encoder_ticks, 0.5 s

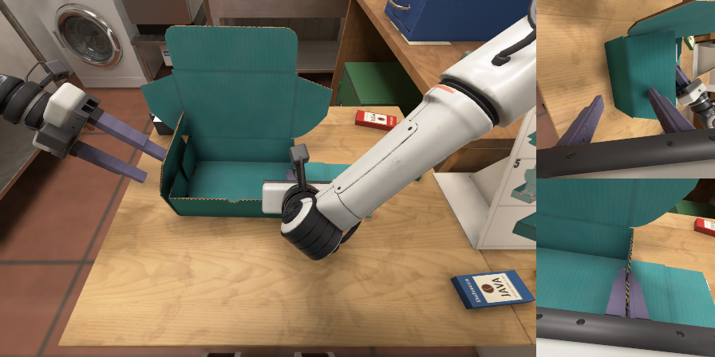R joints 106 5 -135 122 -148 79 -41, 495 -56 25, 81 -1 -59, -2 -100 -1, 2. L joints 71 68 -71 94 124 -74 21, 459 231 101, 0 -69 -72, 1 -72 69, 80. Torso joints 294. Base. Head 0 52. Camera 145 0 456, 62 0 -78, 0 -100 0
3255,2109,516,3431,370,2952,1585,2,2857,2816,1239,3120,3453,1202,2282,80,294,0,0,2048,2048,2636

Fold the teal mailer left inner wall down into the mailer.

3256,2111,514,3433,365,2948,1584,0,2892,2749,1191,3185,3373,1265,2407,69,294,0,0,2048,2048,2636
